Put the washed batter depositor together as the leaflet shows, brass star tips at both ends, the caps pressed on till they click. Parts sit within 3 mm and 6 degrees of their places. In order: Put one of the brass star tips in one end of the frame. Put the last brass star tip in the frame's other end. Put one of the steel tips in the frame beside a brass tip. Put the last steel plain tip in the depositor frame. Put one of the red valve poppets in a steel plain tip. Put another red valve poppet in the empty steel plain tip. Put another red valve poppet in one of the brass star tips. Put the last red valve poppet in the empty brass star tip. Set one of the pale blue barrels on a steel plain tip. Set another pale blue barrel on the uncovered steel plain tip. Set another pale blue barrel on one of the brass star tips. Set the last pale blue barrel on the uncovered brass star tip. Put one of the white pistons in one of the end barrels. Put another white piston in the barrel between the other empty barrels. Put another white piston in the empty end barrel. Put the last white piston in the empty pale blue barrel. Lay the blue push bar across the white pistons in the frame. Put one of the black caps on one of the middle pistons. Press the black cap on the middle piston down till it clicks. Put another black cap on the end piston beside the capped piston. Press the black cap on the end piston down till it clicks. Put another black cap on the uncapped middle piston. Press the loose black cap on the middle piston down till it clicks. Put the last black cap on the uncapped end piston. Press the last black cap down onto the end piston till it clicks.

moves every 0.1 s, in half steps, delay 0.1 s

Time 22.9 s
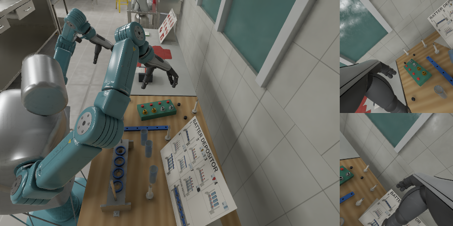C543 R499602397500600500595500533096t515488623i521606624m504606625e464590327 L430621466500600500405500467096t515512623i521394624m504394625e366621496

hold
R503498489
R509496471
R516496444
R520500422
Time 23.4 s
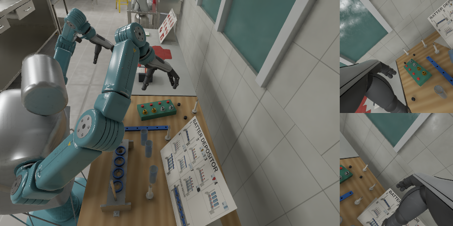C543 R500601393500600500595500533096t515488623i521606624m504606625e465590324 L430621466500600500405500467096t515512623i521394624m504394625e366621496

R526504406
R528508399e516514408
R530512398e510518408
R530516398
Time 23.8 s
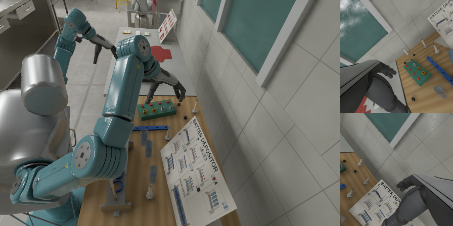C543 R505602374500600500595500533096t515488623i521606624m504606625e469592307 L430621466500600500405500467096t515512623i521394624m504394625e366621496

R533518400
R533518400
R530514407
R527512416e492524440
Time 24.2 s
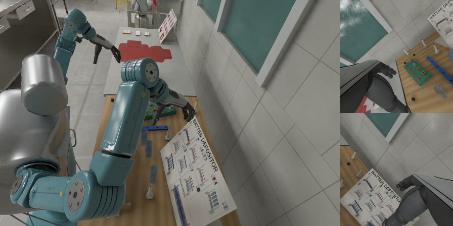C543 R512606353500600500595500533096t515488623i521606624m504606625e471599289 L430621466500600500405500467096t515512623i521394624m504394625e366621496

R519506443
R510502475
R503500495
hold
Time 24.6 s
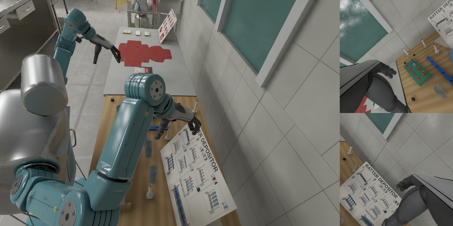C543 R515607343500600500595500533096t515488623i521606624m504606625e470602281 L430621466500600500405500467096t515512623i521394624m504394625e366621496

hold
R498498501 L500498500
R496488501e508502506 L498490499e509496502
R496472499e514498513 L496476499e513488503
R496458499e512486515 L496460499e513474501
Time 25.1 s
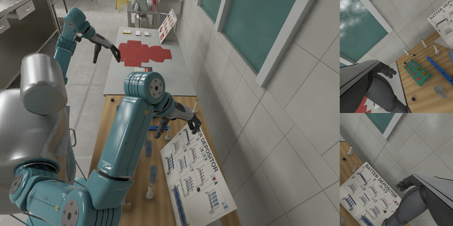C543 R515605343500600500595500533096t515488623i521606624m504606625e470602281 L429619466500600500405500467096t515512623i521394624m504394625e367620496

R496448499499500498500e507476519 L496448499501500498500e512462499
R498440501e504468524 L498440499e517456495
R500442500e501466525 L500442500500500500500e517456495
R501452502e498466517 L502452499e511458495
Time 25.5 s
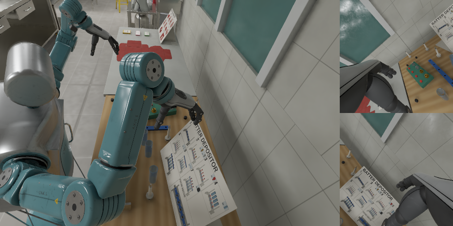C543 R514593342501600500595499533096t515488623i521606624m504606625e472597286 L429608466501600501405502467096t515512623i521394624m504394625e370613495

R502458499500500500500e495466514 L502456499e505460495
R502462499e497470511 L500462500e505466495
R502464499e497472513 L501462502e503466495
R501466502e497472513 L502466501e501466496
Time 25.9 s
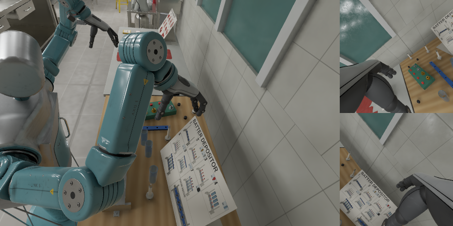C543 R514585342501600500595499533096t515488623i521606624m504606625e471590289 L429599466501600500405501468096t515512623i521394624m504394625e372605494

R502464501e498472517 L502464499e501464496
R502466501e501474518 L502466501501500502500e499464496
R504476501501500502500e502482514 L504474501e491468498
R504492501e506498513 L504490501
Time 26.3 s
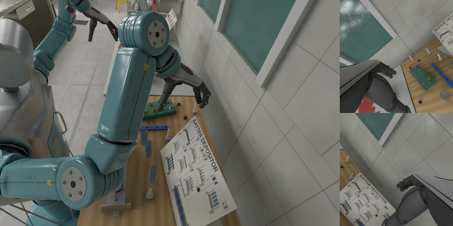C543 R515577343501600500595499533096t515488623i521606624m504606625e471585292 L429591466500600500405500467096t515512623i521394624m504394625e372597493

Re505504509
hold
hold
hold
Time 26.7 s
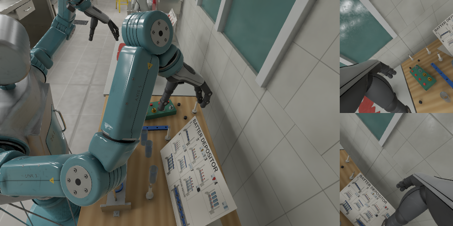C543 R515577343500600500595500533096t515488623i521606624m504606625e472585294 L430591466500600500405500467096t515512623i521394624m504394625e371595493

R498498501
B499501497
B496504487
B491509473
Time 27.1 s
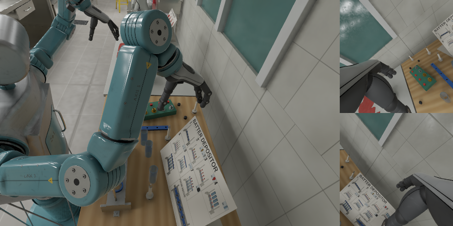C543 R515577342500600500595500532096t515488623i521606624m504606625e471585294 L430591466500600500405500468096t515512623i521394624m504394625e372595493

B487514458
B483519446
B481522437
B479524432
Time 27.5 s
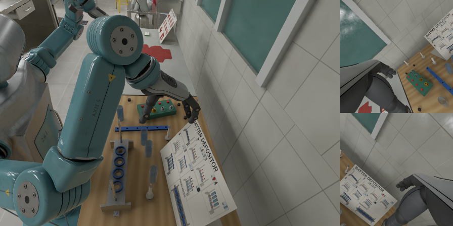C543 R503577326500600500598500519096t515488623i521606624m504606625e456584285 L437591460500600500402500482096t515512623i521394624m504394625e381595495

B479525429
B479525431
B481523436
B483519444
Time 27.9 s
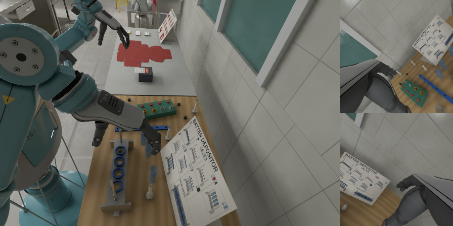C543 R481577305500600501600500497096t515488623i521606624m504606625e427585275 L445591450500600500400500503096t515512623i521394624m504394625e398595496

B486515454
B490510468
B495506483
hold
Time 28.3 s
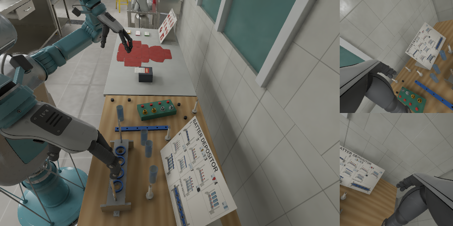C543 R467577295500600501599500485096t515488623i521606624m504606625e406585272 L449591444500600500401500515096t515512623i521394624m504394625e409595495

hold
hold
hold
hold
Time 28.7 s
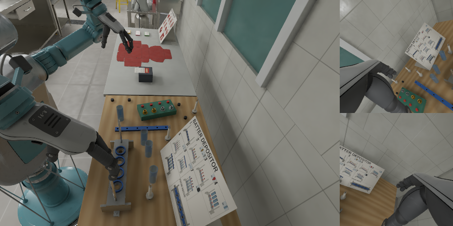C543 R467577294500600500599500485096t515488623i521606624m504606625e406585272 L449591443500600500401500515096t515512623i521394624m504394625e410595495

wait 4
Li501500500
Li502500500m501500500
Lm502500500
Li502500500
hold
hold
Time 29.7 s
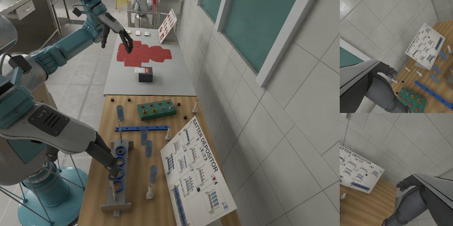C543 R467577295500600500599500485096t515488623i521606624m504606625e405584272 L449591444500600500401500515096t515512623i524395624m506394625e410595495

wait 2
L510520499t500495501i500508501m500506500e490508509
L523546500500502500500t500490501i500514501m500511500e478516518
L534570501500504500500t500488501i500514501m500512500
L537586500500506500500t500487500i500511500m500512500
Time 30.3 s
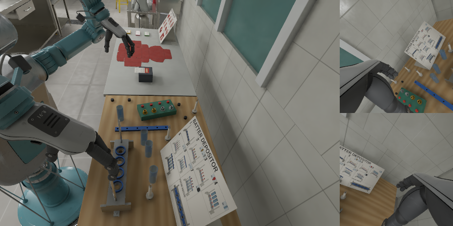C543 R467577295500600500599500485096t515488623i521606624m504606625e405585272 L452597443500600501401500516087t515505624i524405626m506401625e408597496

L538598504500508500500t500488500i500511500m500512500
L538600508500510500500t500488500i500511500m500512500
L535602515498510501500t500487500i500511500m500512500
L534602518498510499500t500488500i500512500m500512500
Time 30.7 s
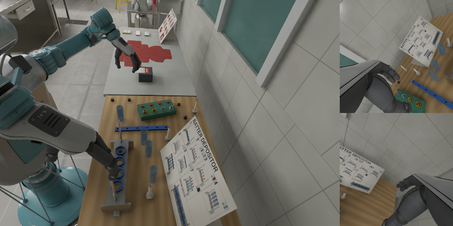C543 R467577295500600500599500485096t515488623i521606624m504606625e405584272 L460617444500600501403500522059t515491624i524419626m506416625e402605501

L533600520499508498500t500490500i500505500m500512500
L531600523499510498500t500492500i500506500m500505500
L531602523500510500500t500498500m500504500
L531602523500510500500t500497500
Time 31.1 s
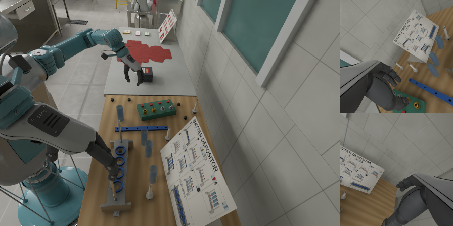C543 R467577295500600500599500485096t515488623i521606624m504606625e405584272 L467639449500600500404500529037t515479624i524427626m506427625e395611505

L531600523500510500500t500496499i500504499m500505499
L529600523499508498500t500499500i500500499m500501500
L529602523499508498500i500499500
L531602523500508500500
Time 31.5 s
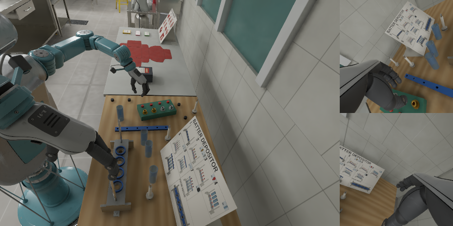C543 R467577295500600500599500485096t515488623i521606624m504606625e405584272 L473660454500600500407500536031t515476624i524431625m506430625e393614506

L531600523500506500500
L529594521499504498500
L522578519499504498500
L516558512
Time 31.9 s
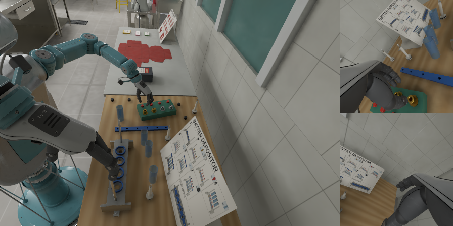C543 R467577295500600500599500485096t515488623i521606624m504606625e405584272 L479680458500600500408500540033t515477624i524429626m506429625e396618504

L510532506
hold
hold
hold
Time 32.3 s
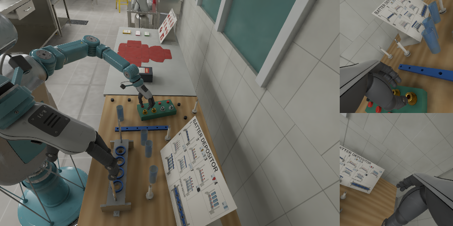C543 R467577295500600500599500485096t515488623i521606624m504606625e405584272 L481686459500600500409500541033t515477624i524429626m506429625e398621503

hold
L497526505
L494550510
L496550507
L499534504t500497500i500503500m500503500e509504495
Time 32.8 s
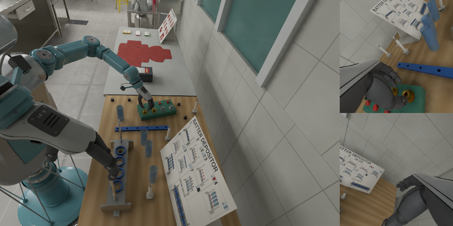C543 R467577295500600500599500485096t515488623i521606624m504606625e405584272 L480691460500600500409500541033t515477624i524429626m506429625e398622503

L500522500t500495500i500506500m500505500
L500514500t500495500
Lt500495500i500506500m500505500
Lt500496500i500506500m500505500
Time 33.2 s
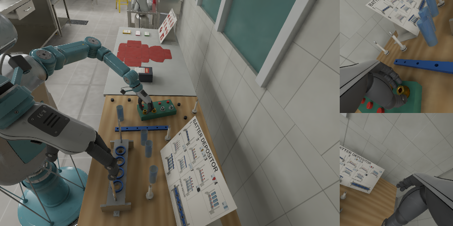C543 R467577295500600500599500485096t515488623i521606624m504606625e405584272 L480697461500600500409500541025t515474624i524434626m506433625e399623502

L500500500t500496500i500506500m500505500
Lt500496500i500506500m500505500
Lt500501500i500501500m500505500
Lt500498499i500502499m500501499
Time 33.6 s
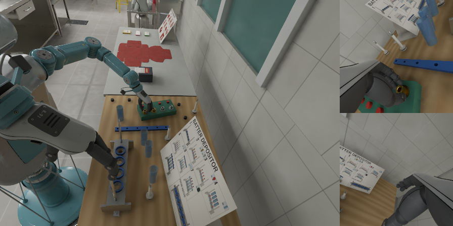C543 R467577295500600500599500485096t515488623i521606624m504606625e405584272 L480697461500600500409500541017t515470625i524439626m506439626e399623502

Lt500493498i499504498m500502498
Lt501487497i499506498m500503498
Lt501489498
hold
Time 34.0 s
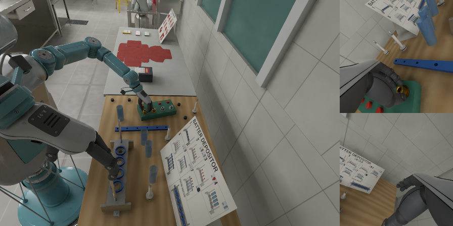C543 R467577295500600500599500485096t515488623i521606624m504606625e405584272 L480697461500600500409500541015t515470624i524440625m506440625e399623502

L500498500t501491497m500504498
L500494500t501490497
L502488499m500505498
L500482500
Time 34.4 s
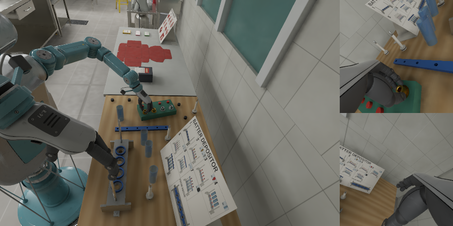C543 R467577295500600500599500485096t515488623i521606624m504606625e405584272 L480697461500600500409500541014t515469624i524440626m506439625e399623503

L500476500i498506498
L500472500t501489497
L500470500
L500470500i499507498
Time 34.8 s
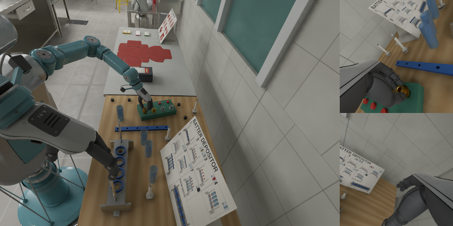C543 R467577295500600500599500485096t515488623i521606624m504606625e405584272 L480692461500600500409500541014t515469624i524440625m506439625e398621503

L500478500
Lt501488497
Lm500505498
hold
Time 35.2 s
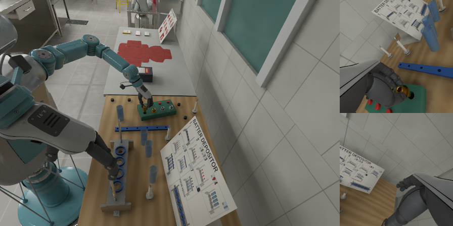C543 R467577295500600500599500485096t515488623i521606624m504606625e405584272 L480688461500600500409500541014t515469624i524440626m506439625e397620504

Lm500506498
L499488498t502487496
L501464496500498500500
L500440484500496500500
L499424465500492500500
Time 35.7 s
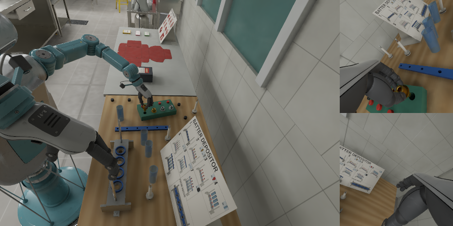C543 R467577295500600500599500485096t515488623i521606624m504606625e405584272 L480685460500600500408500540014t515469624i524440626m507440625e397619504

L497424443500492500500
L497434420500490500500
L498452401501490502500
L497470393501490502500e565506465
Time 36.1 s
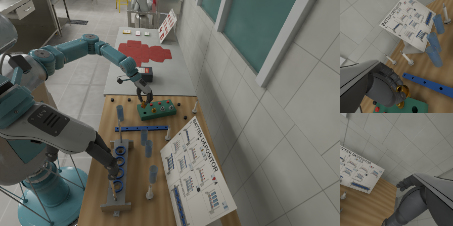C543 R467577295500600500599500485096t515488623i521606624m504606625e405584272 L480670449500600500406500535014t516469624i524440626m507439625e400618503

L496484389500490500500
L496494387500490500500
L493502386500490500500
L494506388500490500500
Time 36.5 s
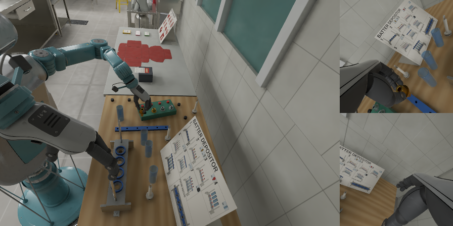C543 R467577295500600500599500485096t515488623i521606624m504606625e405584272 L479666426500600500404500528014t516469624i524440626m507439625e414620494

L494510388500492500500e572512422
L494510388500492500500
L494510388499492498500
L491512386499492498500
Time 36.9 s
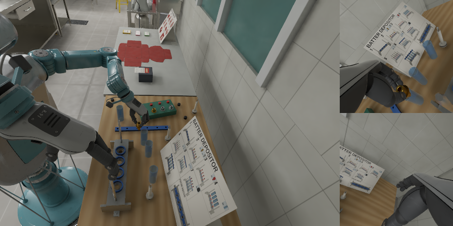C543 R467577295500600500599500485096t515488623i521606624m504606625e405584272 L478667403500600500402500521014t516469624i524440626m507439625e430624477

L490512387500492500500
L488512389500492500500e539510392
L486514390500492500500e528508391
L484516390499492498500e519510389
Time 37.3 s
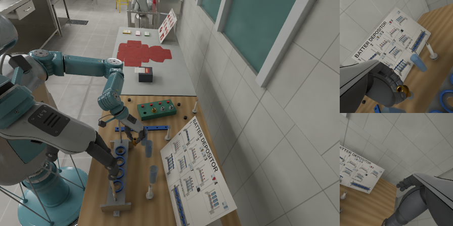C543 R467577295500600500599500485096t515488623i521606624m504606625e405584272 L476670379500600500401500515014t516469624i524440626m507439625e440627455

L478520390498494501500e509512390
L474522391498494501500e501512392
L469520396499494498500
L464520400499496498500
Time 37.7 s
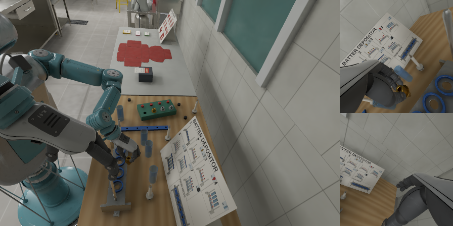C543 R467577295500600500599500485096t515488623i521606624m504606625e405584272 L472674356499600500400499510014t516469624i524440626m507439625e442629432

L462516413
L461512434500498500500
L470508460
L485504483
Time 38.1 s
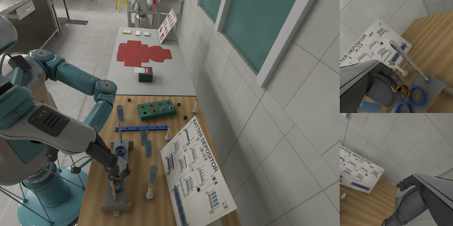C543 R467577294500600500599500485096t515488623i521606624m504606625e405584272 L464677338500600500400500507014t516469624i524440626m507439625e439632413

hold
hold
hold
L505506503499500498500
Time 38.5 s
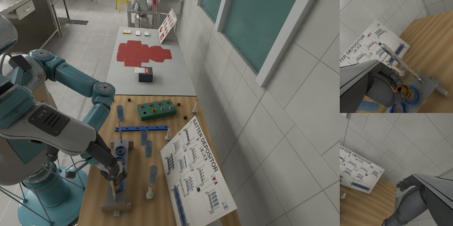C543 R467577295500600500599500485096t515488623i521606624m504606625e405584272 L462678335500600500400500507014t516469624i524440626m507439625e438632411

L505514505499500496500
L505522503
L501524502e499506502
L500524500e498506501
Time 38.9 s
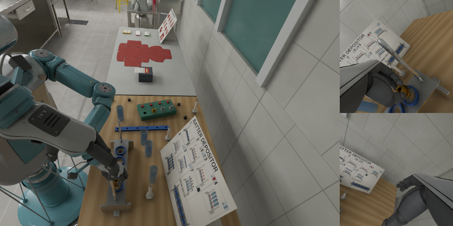C543 R467577295500600500599500485096t515488623i521606624m504606625e405584272 L463681336501600500400501507014t516469624i524440626m507439625e438634412

L500524500e498508501
L500526500
L500524500
L500520500
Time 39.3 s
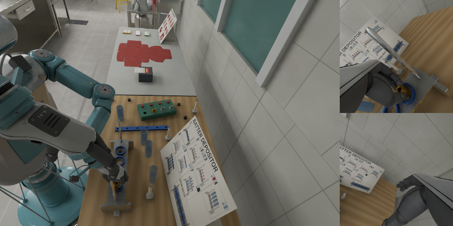C543 R467577295500600500599500485096t515488623i521606624m504606625e405585272 L463686336501600500400502507014t516469624i524440626m507439625e437635412

L500516500t501491498i499505499m499505498
L500510500t500497499i500502499m500502499
Lt500501500i500499500m500499500
Lt500501500
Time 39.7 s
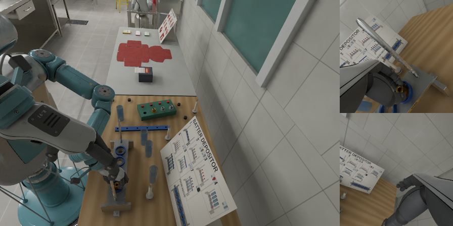C543 R467577295500600500599500485096t515488623i521606624m504606625e405584272 L463689336501600500400501507015t515469624i524439626m506439625e437637412

L500498500t500502500i500498500m500498500
Lt500503500i500497500m500498500
Lt500505500i500495500m500496500
Lt500505500i500496500
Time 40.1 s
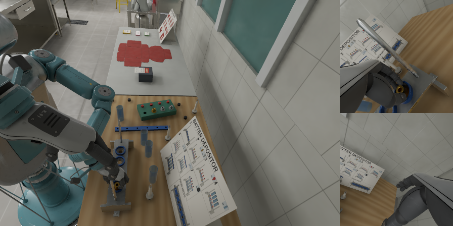C543 R467577295500600500599500485096t515488623i521606624m504606625e405584272 L463689336501600500400501507019t515471624i524437626m507437626e437637412

Lt500505500
Lt501505500i500498500
hold
Lt501504501
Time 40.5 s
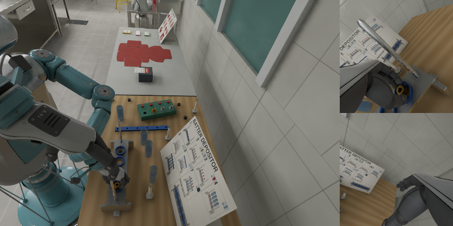C543 R467577295500600500599500485096t515488623i521606624m504606625e405584272 L463689336501600500400501507026t516475624i524433626m507434626e437637412

Lt500501501
Lt500497500i500501500
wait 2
L501478504t499497500
L504458513t499500500i500496500m500496500
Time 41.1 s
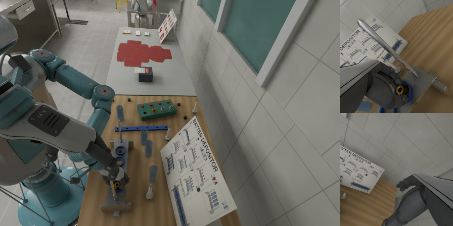C543 R467577295500600500599500485096t515488623i521606624m504606625e405584272 L463689336501600500400501507027t516475624i524434626m507434626e437637412

L513450540500502500500t499503500i500495500m500495500
L521456567501506502500e524476570
L528462588501508502500e524476593
L531468599500508500500e517480605
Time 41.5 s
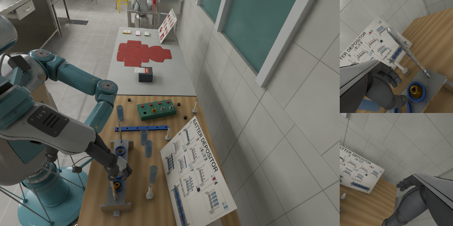C543 R467577294500600500599500485096t515488623i521606624m504606625e405584272 L466680344501600500400501509032t515476624i524430626m507429626e440633420

L534474607500508500500e507484614
L534476607501510502500e498482615
L532480609501510502500e489482611
L532484609501510502500e478484610
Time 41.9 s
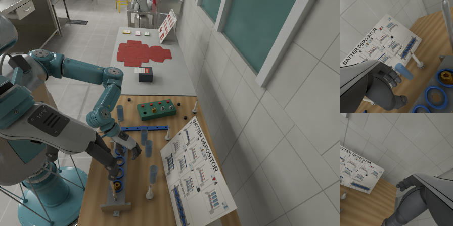C543 R467577295500600500599500485096t515488623i521606624m504606625e405585272 L472674365501600499401501515033t515477624i524429626m507429626e442629443

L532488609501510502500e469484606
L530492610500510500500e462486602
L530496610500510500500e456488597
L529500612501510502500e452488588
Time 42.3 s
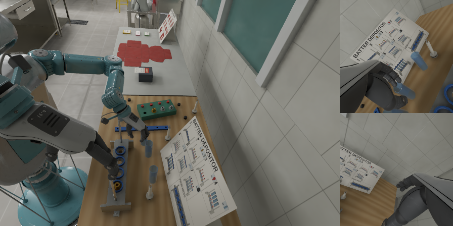C543 R467577295500600500599500485096t515488623i521606624m504606625e405584272 L479671388501600499403501523033t515477624i524429626m507429626e436626466

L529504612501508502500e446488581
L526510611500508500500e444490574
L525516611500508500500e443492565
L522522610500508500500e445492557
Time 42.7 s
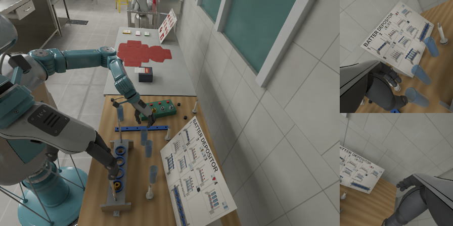C543 R467577295500600500599500485096t515488623i521606624m504606625e405584272 L485672412500600499404501529033t515477624i524429626m507429626e425624483

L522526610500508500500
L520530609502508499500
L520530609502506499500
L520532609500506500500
